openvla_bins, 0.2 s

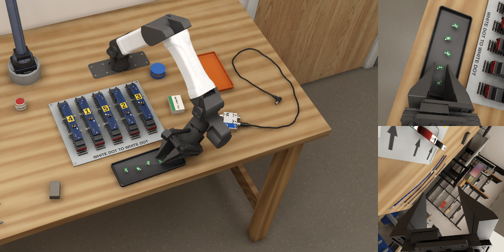R -718 73 1659, 68 72 15, 73 -65 -22, 75. L -83 97 1858, -57 70 42, -52 -71 48, 26. Camera 1541, 10 -62 -78

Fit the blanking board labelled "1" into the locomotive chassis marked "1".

128 128 128 128 128 128 255 126 128 129 128 127 129 89
